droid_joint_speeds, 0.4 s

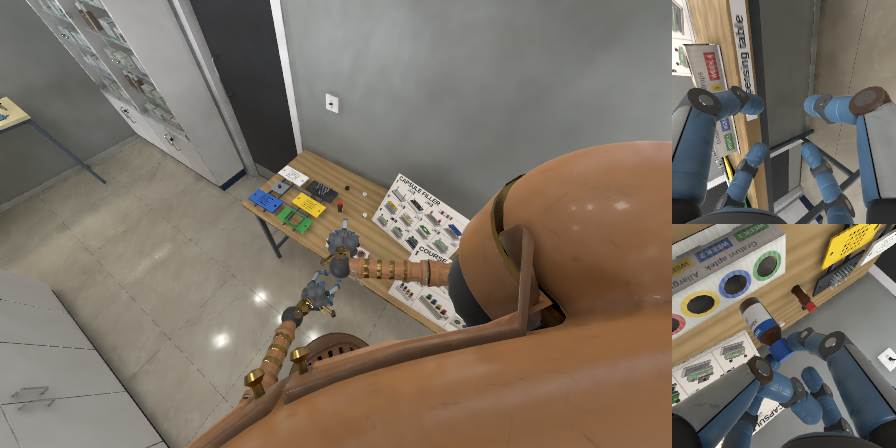R joints 86 39 -140 112 -32 -83 97, 559 -288 965, 71 -42 -57, 49 -29 82, 0, tips 0 34 122, 19 -1 181, 0 45 179, -19 -1 180. L joints -36 -13 -2 78 56 -22 -23, 429 -150 782, 40 -71 -57, -82 1 -58, 69, tips 0 44 179, 45 0 178, 0 -45 179, -44 0 179. Torso joints 622. Base. Head -25 57. Camera 96 -31 1853, 49 -23 -84, -42 -91 0

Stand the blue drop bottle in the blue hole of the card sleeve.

[-0.01, -0.03, -0.04, -0.15, -0.05, 0.09, 0.10, 1.00, 0.000, 0.000, 0.000, 0.000, 0.000, 0.000, 0.000, 0.000, 0.000, 0.000, 0.000, 0.000, 0.00, 0.00, 0.00, 0.00, 0.00, 0.00, 0.00, 0.64, 0.000, 0.000, 0.000, 0.000, 0.000, 0.000, 0.000, 0.000, 0.000, 0.000, 0.000, 0.000, 0.000, 0.000, 0.000, 0.000, 0.00, 0.00]
